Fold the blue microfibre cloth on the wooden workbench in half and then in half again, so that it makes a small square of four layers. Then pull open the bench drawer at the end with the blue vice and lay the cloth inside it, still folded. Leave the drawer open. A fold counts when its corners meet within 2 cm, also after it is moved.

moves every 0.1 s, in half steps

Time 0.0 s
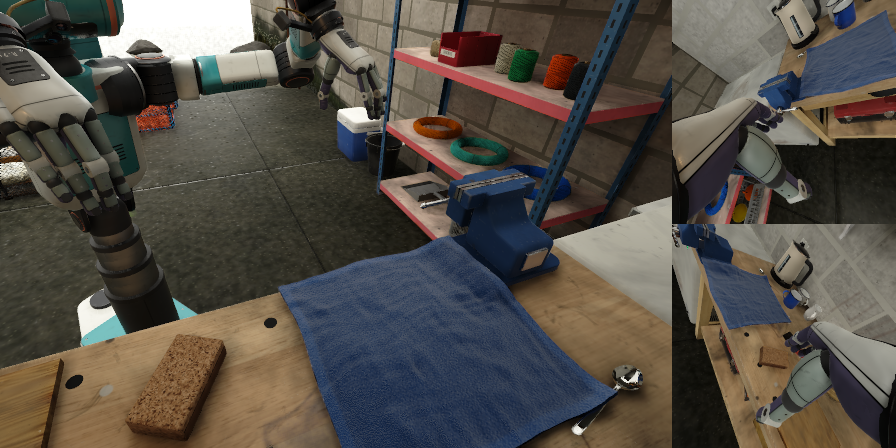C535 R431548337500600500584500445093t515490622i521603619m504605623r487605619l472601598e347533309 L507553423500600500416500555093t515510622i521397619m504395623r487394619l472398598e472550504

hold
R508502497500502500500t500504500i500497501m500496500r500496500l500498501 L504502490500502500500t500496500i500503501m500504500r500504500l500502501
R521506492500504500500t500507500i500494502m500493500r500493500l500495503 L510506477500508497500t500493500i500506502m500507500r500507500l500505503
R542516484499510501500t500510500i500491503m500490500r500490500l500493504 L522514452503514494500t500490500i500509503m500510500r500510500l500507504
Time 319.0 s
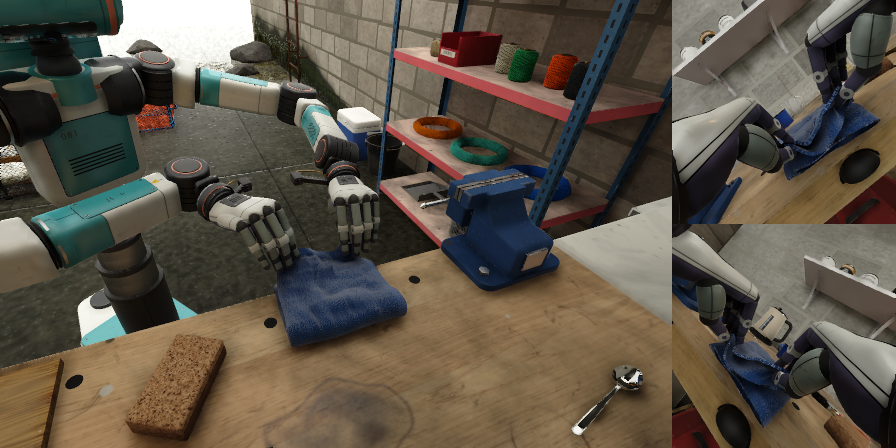C535 R483589353557571458557429458000t515538622i522552620m503551624r487548620l472549606e385571322 L507592363512574434487567573000t516461623i522446621m503452623r487452620l472450606e475571490

hold
R499490499501500501500 L504488498
R496482496502500504500 L508476494
R494474492502500504500 L511466488
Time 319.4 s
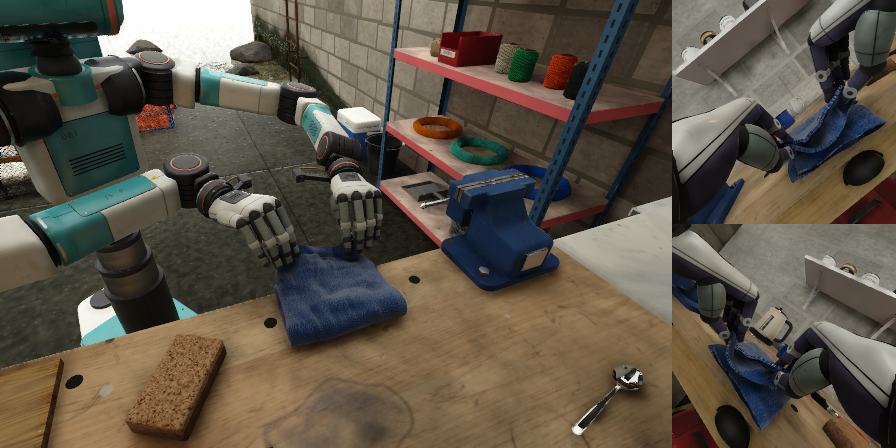C535 R483587353556572459558430458000t515538623i522552620m503551624r487548620l472549606e385570322 L508590363512574434487567573000t516461623i522446621m503452623r487452620l472450606e475571489

R497470489504500504500 L512462487
R501468484505500507500 L513458482501500501500
R502464480505500507500e494470489 L516456479503500500500
R506462473505500507500 L515456471504500501500e510466466
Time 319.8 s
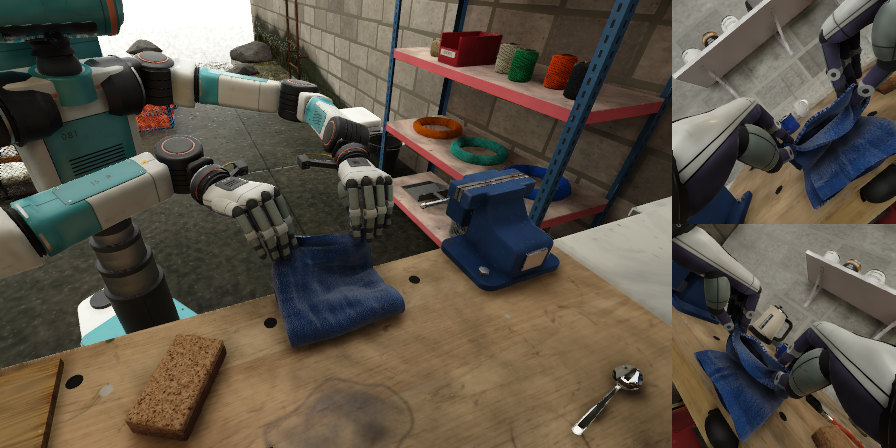C535 R483580350553575461561434456000t515538623i522552620m503551624r487548620l472549606e384565320 L511581359511575435487566574000t516461623i522446621m503452623r487452620l472450606e476567484

R508458467505500507500t506541475 L514456464507500501500e509464454
R511458461505500507500 L515456460507500501500e506468449
R513462458507500507500i497478489 L516462458507500501500
R515468454506500508500 L517466454507498501500
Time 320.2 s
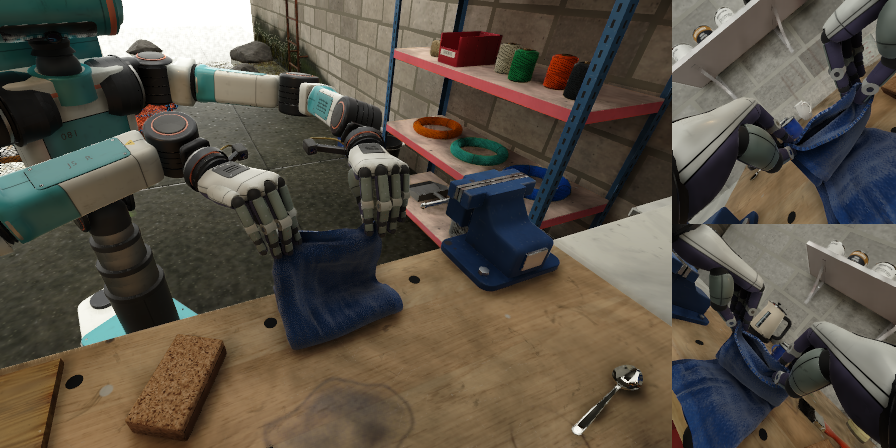C535 R485573343549579464564439454000t515539623i522552620m503552624r487548620l472549606e382558318 L514573351510578439486562577000t516461623i522446621m503452623r487452620l472450606e478560473

R514470451505500507500m503484492 L517468451506498500500
R514472448505500507500 L516472450506500500500t506460474
R514476448505500507500 L514476451506500500500
R511480461 L512480460506498500500
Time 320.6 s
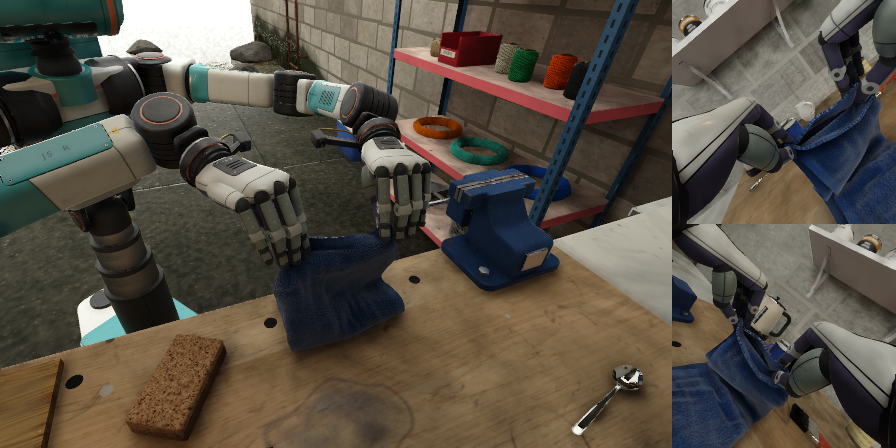C535 R489566331544584468568446451000t515539623i522552620m503551624r487548620l472549606e380555317 L518567339509582443486558580000t516461623i522446621m503452623r487452620l472450606e476556458

R508484470503500503500 L510484471504498498500
R505492483 L505492483
R500496494 L501496493500500500500
hold
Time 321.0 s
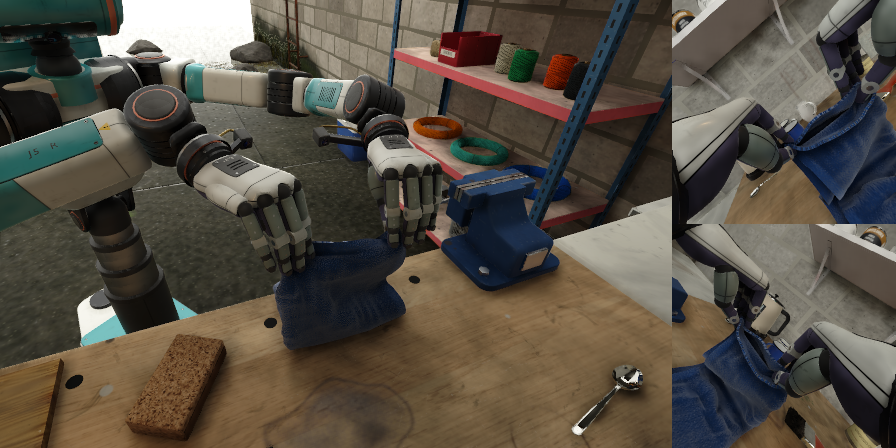C535 R490564326543585469569447450000t515539623i522552620m503551624r487548620l472549606e380554317 L519564335510583445486556582000t516461623i522446621m503452623r487452620l472450606e475554451

hold
hold
hold
R499500504 L502500507
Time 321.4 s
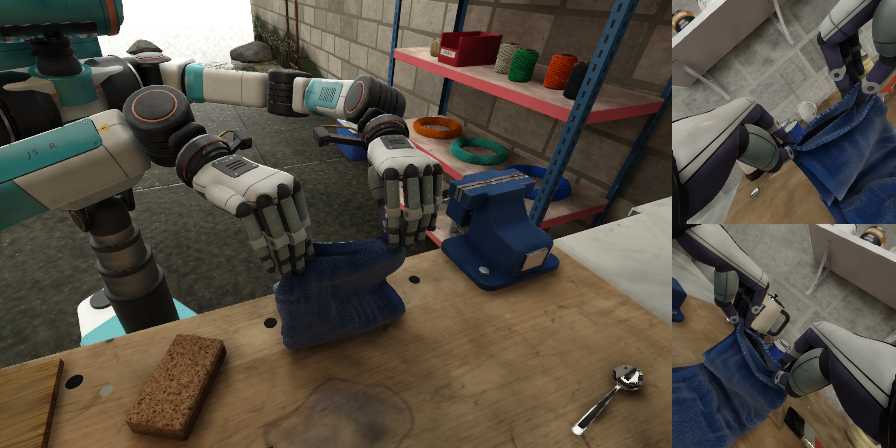C535 R490564326543585469569447450000t515539623i522552620m503551624r487548620l472549606e380554317 L519564335510583445486556581000t516461623i522446621m503452623r487452620l472450606e475554451

L503500508
hold
hold
hold
hold
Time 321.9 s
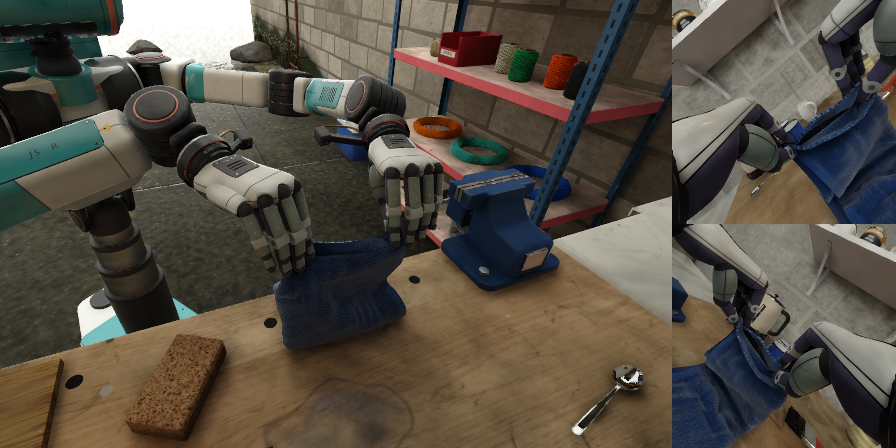C535 R491565327543585469569447450000t515539623i522552620m503551624r487548620l472549606e380554317 L520565336510583445485556581000t516461623i522446621m503452623r487452620l472450606e475554452

R500492497499500499500 L501490499496500499500
R501488493497500497500 L503482494491500498500
R501482487497500494500 L502476489489500498500
R502480483495500493500e491490495 L503474484486500498500
